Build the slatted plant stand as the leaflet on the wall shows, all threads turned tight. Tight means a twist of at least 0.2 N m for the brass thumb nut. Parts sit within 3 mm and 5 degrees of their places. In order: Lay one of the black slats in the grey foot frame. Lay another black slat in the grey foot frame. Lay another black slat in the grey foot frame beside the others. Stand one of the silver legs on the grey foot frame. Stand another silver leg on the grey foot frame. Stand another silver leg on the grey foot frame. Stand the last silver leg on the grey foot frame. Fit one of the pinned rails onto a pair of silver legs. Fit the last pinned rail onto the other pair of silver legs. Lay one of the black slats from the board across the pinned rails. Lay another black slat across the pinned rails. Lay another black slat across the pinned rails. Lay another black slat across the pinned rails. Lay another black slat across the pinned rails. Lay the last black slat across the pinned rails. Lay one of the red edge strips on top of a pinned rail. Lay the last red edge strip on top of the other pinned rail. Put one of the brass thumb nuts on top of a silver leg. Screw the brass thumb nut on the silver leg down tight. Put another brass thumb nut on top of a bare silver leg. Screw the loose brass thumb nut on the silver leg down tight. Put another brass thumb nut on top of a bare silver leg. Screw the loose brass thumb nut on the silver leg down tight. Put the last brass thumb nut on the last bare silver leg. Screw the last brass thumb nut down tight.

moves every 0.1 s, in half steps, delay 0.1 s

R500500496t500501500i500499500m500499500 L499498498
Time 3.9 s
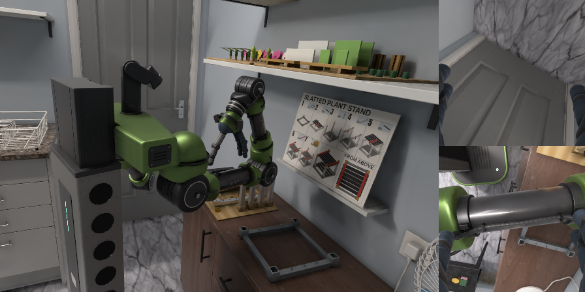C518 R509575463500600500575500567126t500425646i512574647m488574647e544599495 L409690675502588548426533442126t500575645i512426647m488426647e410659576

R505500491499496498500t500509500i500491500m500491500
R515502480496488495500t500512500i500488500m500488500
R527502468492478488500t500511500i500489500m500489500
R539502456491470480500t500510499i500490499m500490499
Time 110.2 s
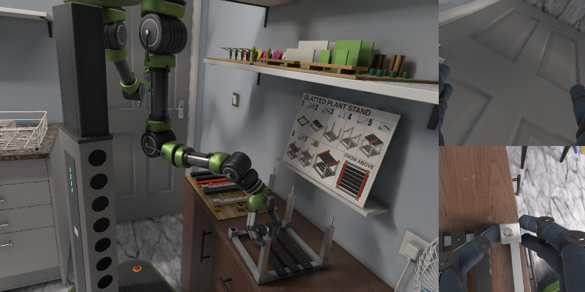C518 R540624422515585450405498468019t500481645i512517647m488517647e446578495 L381585737502588548426533442126t500575645i512426647m488426647e383554638

Rt500494500i500507500m500507500
Rt500496500
hold
hold
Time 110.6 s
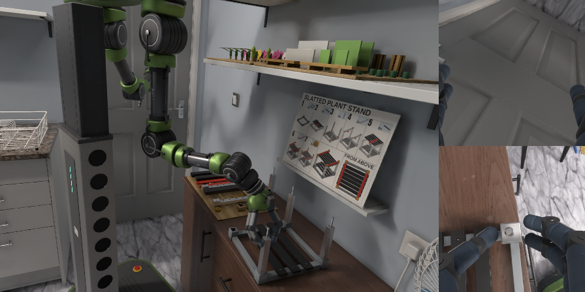C518 R540624422515585450405498468029t500476645i512522647m488522647e446578495 L381585737502588548426533442126t500575645i512426647m488426647e383554638

hold
hold
R496484506
R492468517
R489456529500498500500
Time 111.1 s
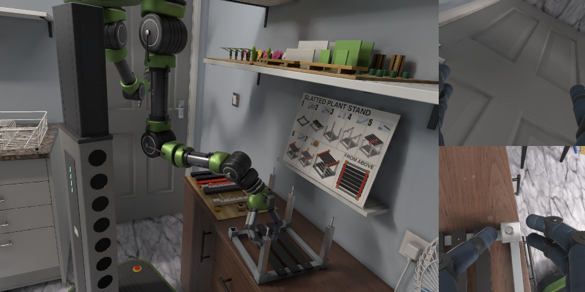C518 R540623423515585450405498468032t500475645i512524647m488524647e446578496 L381585737502588548426533442126t500575645i512426647m488426647e383554638

R488456541500492500500
R490464564500480500500
R490472584500466500500
R494480597502458499500
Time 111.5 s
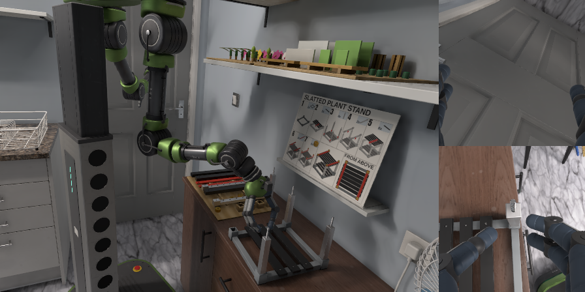C518 R539616431519585451408498462032t500475645i512524647m488524647e441578498 L381585737502588548426533442126t500575645i512426647m488426647e383554638

R500484601502454499500
R509486601502452499500
R515488601502452499500
R521492600502452499500
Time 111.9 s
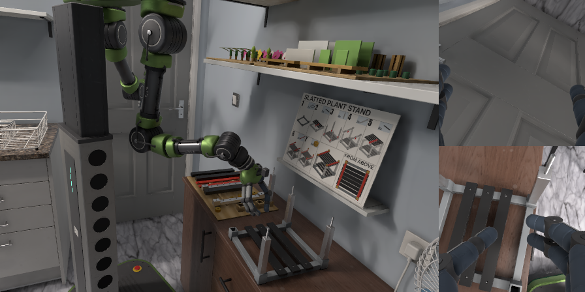C518 R540613452533585459423498436032t500475645i512524647m488524647e432576502 L381585737502588548426533442126t500575645i512426647m488426647e383554638

R528492599502454499500
R532496600502454499500
R533496601502452499500
R533496601502452499500
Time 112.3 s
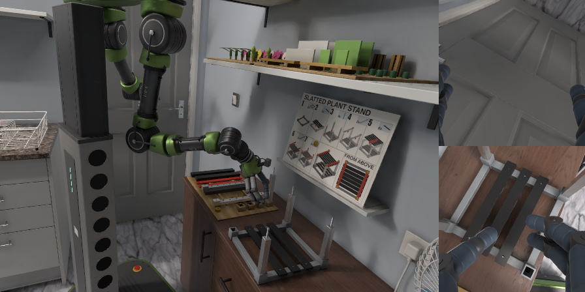C518 R545612470543585469444499417032t500475645i512524647m488524647e431576500 L381585737502588548426533442126t500575645i512426647m488426647e383554638

R531498602502452499500
R528498604502454499500
R525500603502454499500
R521502605503452501500
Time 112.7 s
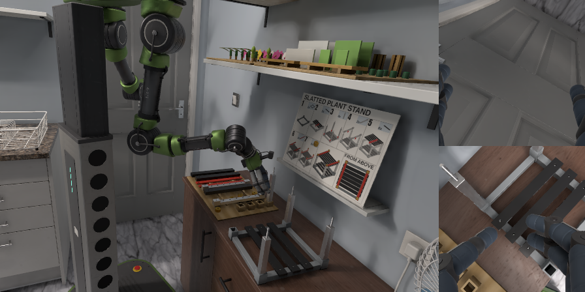C518 R550611486550585481466499406032t500475645i512524647m488524647e432577497 L381585737502588548426533442126t500575645i512426647m488426647e383554638

R522502602503452501500
R522504602503452501500
R524506601502454499500
R526506600502454499500
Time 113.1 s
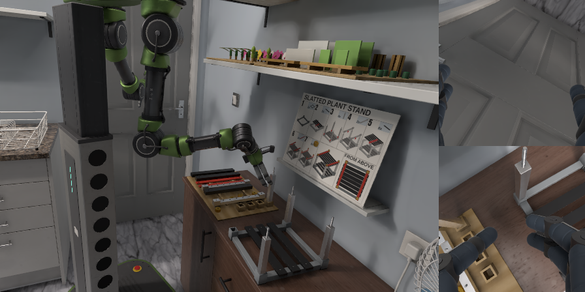C518 R554612504553585496493499400032t500475645i512524647m488524647e438578494 L381585737502588548426533442126t500575645i512426647m488426647e383554638

R528506599502452499500
R528506599503452501500
R528508595503454501500
R526508585503460501500
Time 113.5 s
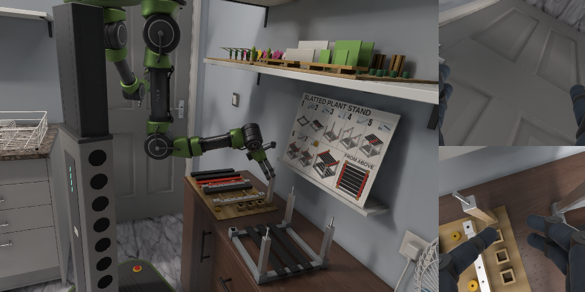C518 R559613522552585511521500402032t500475645i512524647m488524647e447578493 L381585737502588548426533442126t500575645i512426647m488426647e383554638

R523508569502466499500
R518510545500478500500
R512510521
R505508506
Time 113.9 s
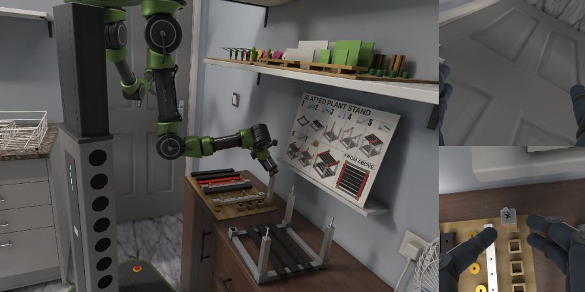C518 R563615534549585520539500408032t500475645i512524647m488524647e458578494 L381585737502588548426533442126t500575645i512426647m488426647e383554638

hold
hold
hold
R509514500
R518528505
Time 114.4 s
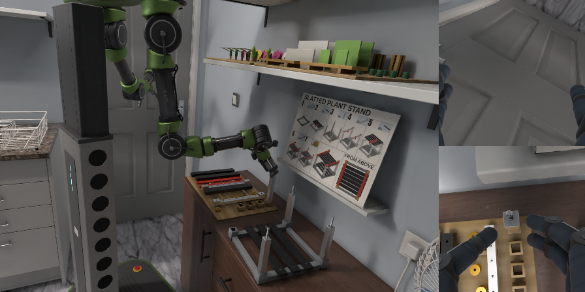C518 R563616535549585520539500408032t500475645i512524647m488524647e458578495 L381585737502588548426533442126t500575645i512426647m488426647e383554638

R523538507
R521538508
R515526504
hold
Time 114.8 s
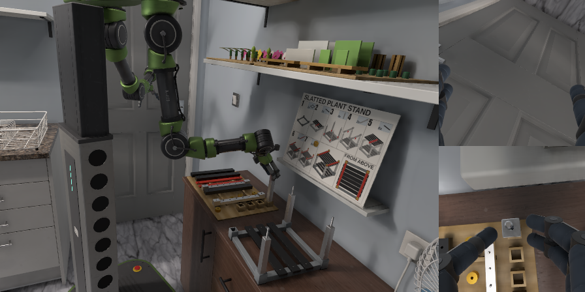C518 R567621536549585521539500408032t500475645i512524647m488524647e461577495 L381585737502588548426533442126t500575645i512426647m488426647e383554638

hold
hold
Rt500504500i500496500m500496500
Rt500505500i500495500m500495500
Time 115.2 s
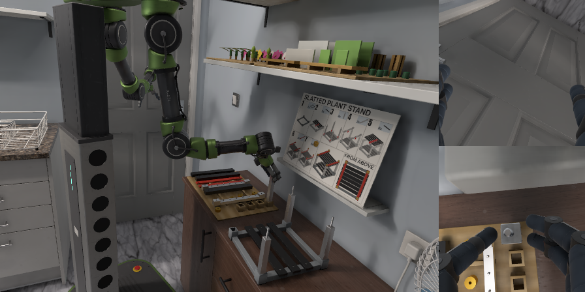C518 R567623536549585520539500408032t500475645i512524647m488524647e462577495 L381585737502588548426533442126t500575645i512426647m488426647e383554638

Ri500495500m500495500
Rt500505500i500495500m500495500
Rt500505500i500495500m500495500
Rt500502500i500498500m500498500
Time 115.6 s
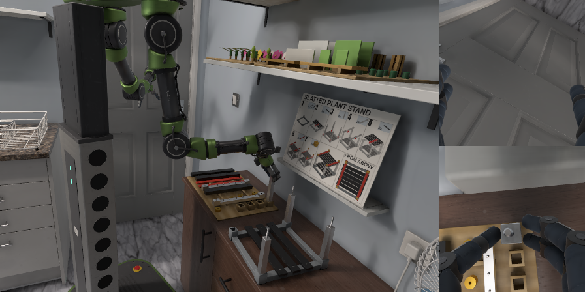C518 R567623536549585520539500408020t500481645i512518647m488518647e462577495 L381585737502588548426533442126t500575645i512426647m488426647e383554638

Rt500504499i500497499m500497499
Rt500509496i500493497m500493497
Rt500515494i500489496m500489496
hold
Ri500489496m500489496
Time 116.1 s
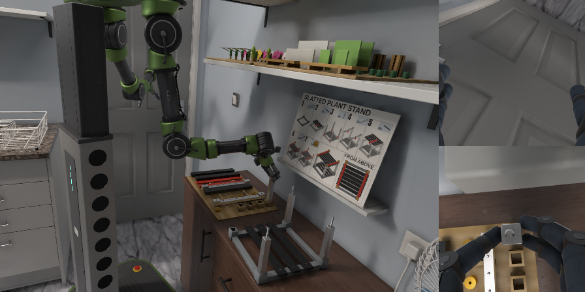C518 R567623536549585520539500408015t500484645i512516646m488516646e462577495 L381585737502588548426533442126t500575645i512426647m488426647e383554638

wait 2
R499480498
R498460496502500499500
R495450494502496495500
R488454488504490489500
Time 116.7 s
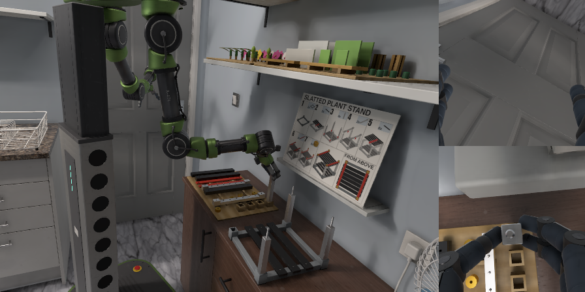C518 R568620536549585521539500408015t500484645i512516646m488516646e462577495 L381585737502588548426533442126t500575645i512426647m488426647e383554638

R472470473507474473500
R458486460508458459500
R448498449505444447500
R446502445501438445500
